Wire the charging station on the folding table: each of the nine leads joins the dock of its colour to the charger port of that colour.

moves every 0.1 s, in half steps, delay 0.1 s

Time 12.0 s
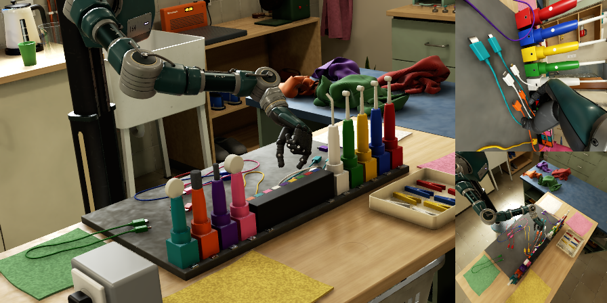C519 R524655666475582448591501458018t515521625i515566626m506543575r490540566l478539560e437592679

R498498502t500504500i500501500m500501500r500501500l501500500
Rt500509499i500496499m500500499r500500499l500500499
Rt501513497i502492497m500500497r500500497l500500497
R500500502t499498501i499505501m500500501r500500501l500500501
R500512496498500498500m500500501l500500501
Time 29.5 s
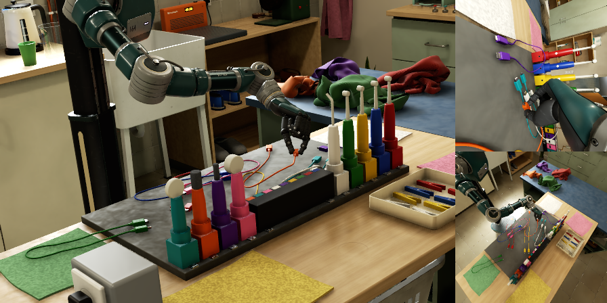C519 R529655696488582444596496473000t515538624i518560626m507545563r490543556l478542551e442598687

R481500611
R483504609
R486516593
R489526574498498500500
R492534544
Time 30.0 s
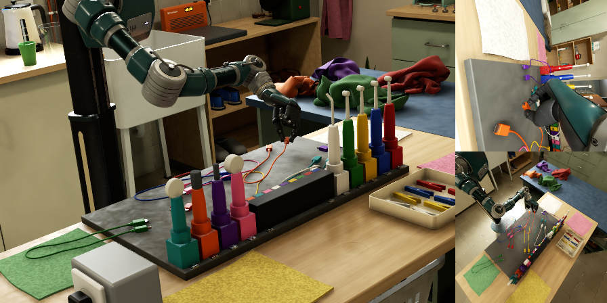C519 R525657723488582444596496474000t515538624i518560626m507545563r490543556l478542551e448605698

R497532520
R498522506
hold
hold
Rt502513496i501484495
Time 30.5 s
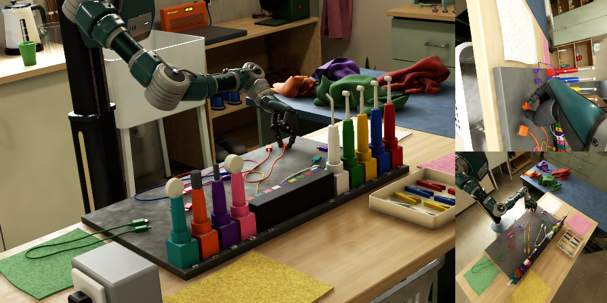C519 R524663728489582443597496474000t515538624i518560626m507545563r490543556l478542551e449608703

Rt501504499i500495499
Rt500499500i500501500
Ri500501500
Rt500499500i500502500
Rt500498500i500502500
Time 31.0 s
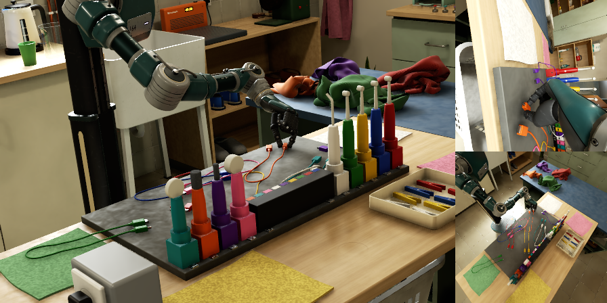C519 R524663728489582443597496474002t514536625i517561626m507545563r490543556l478542551e449608703

Rt500494499i500505499m500500502r500499501l500499501
Rt501494500i499504499m500499506r500499502l500499504
Ri498502499m500498507r500498506l500499503
Rm500499507r500499504l501499505
Rt500499500i499499500m500500505r500497504l501499504
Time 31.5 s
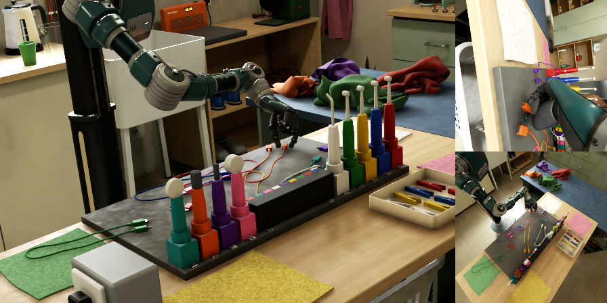C519 R524663728489582443597496474010t515530624i516566626m507543568r490542559l478540554e449608703

Rr500498503l501499504
Rm500500502r500499503
R500492502m500500502
R500484502r500500502l500500501e506488494
R500472502r500501502
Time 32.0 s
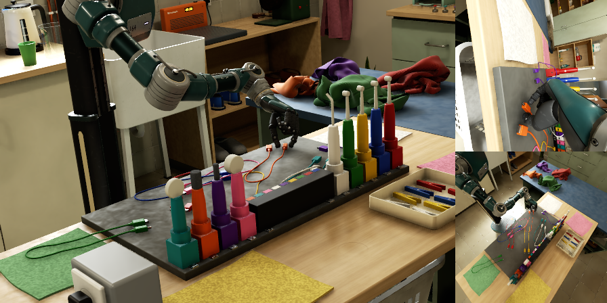C519 R524663728489582443597496474010t515529624i515565626m507543573r490539564l479539559e449608703

R498468502
R498464504
R498466502
R500476502
hold
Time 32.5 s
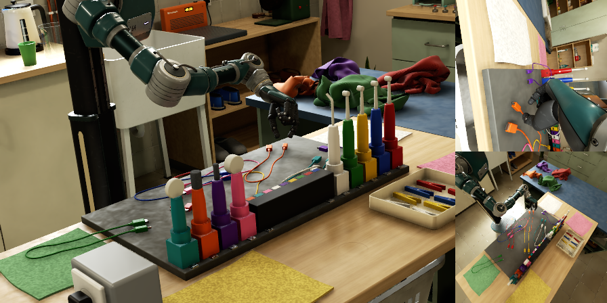C519 R524655728489582444597496474010t515529624i515565626m507543574r490540566l479539560e450605701

hold
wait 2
R511496482500502500500t500498500i500501500
R526494459500504502500
R541488430500506502500
R550486416500506502500e505472478
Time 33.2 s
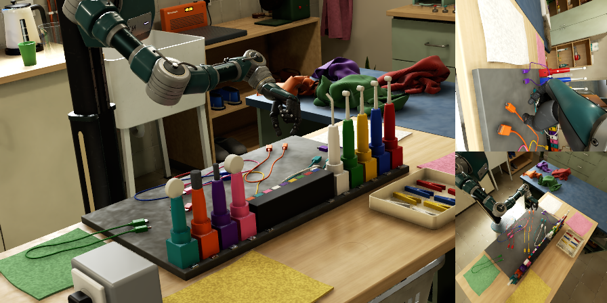C519 R526654724487582444596496473012t515527625i515566626m507543574r490540566l479539560e450604700

R554482404500508500500e509468478
R556484402500508500500e511468484
R555484398500510500500e512470491
R547486398500512500500
R520494407502518502500
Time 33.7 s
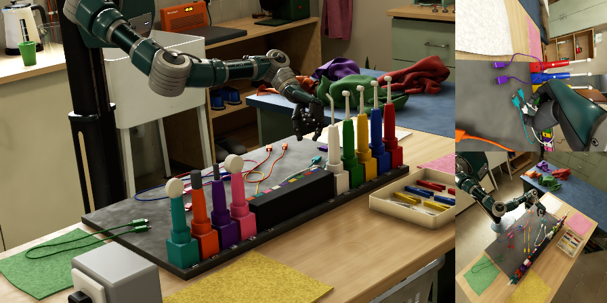C519 R539650700482582445594498466013t515527625i515566626m507543574r490540566l479539560e453596696

R493504422502520504500
R480522451500516502500
R483532479500510500500
R492526500
R498508504
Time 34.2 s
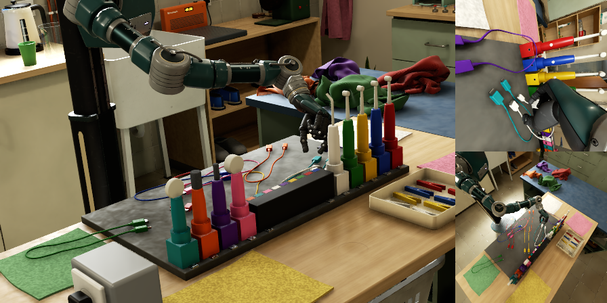C519 R539653684473582449589500454013t515527625i515566626m507543574r490540566l479539560e453596695

hold
hold
hold
R500512498498498498500
R502526492496498496500
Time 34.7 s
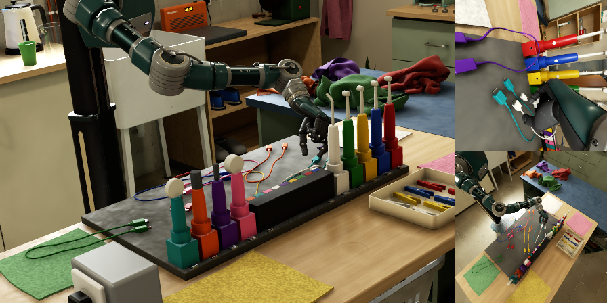C519 R539654684473582449588500453013t515527625i515566626m507543574r490540566l479539560e452596695

R502538492
R502538496498498496500
R500532500
R500522502
R500510504
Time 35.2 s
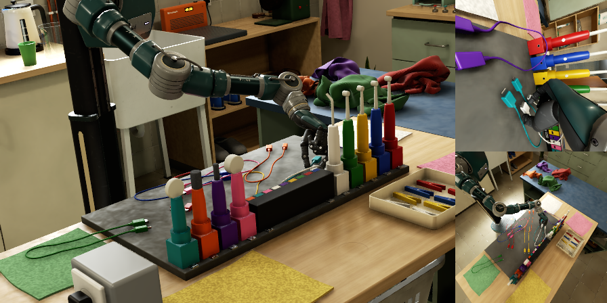C519 R540663682476582448589497455013t515527625i515566626m507543574r490540566l479539560e452599697

R498508502
hold
Rt503501500
hold
R496504500t504501500i500501500
R496500500
R496498500t502506500i500495500
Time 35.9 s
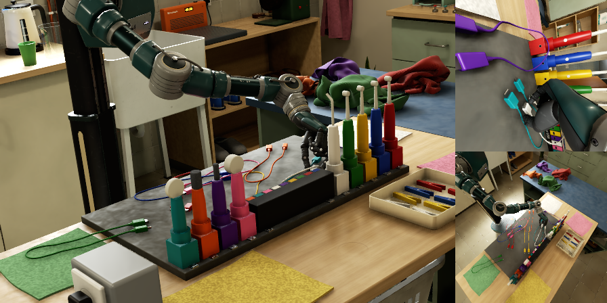C519 R540663682476582447589497455013t513526624i515566626m507543574r490540566l479539560e452600698

Rt502505500
R498500502t501506500i500494500
Rt500504500i500494500
Rt500504500i501493500
Rt500505500i501491499
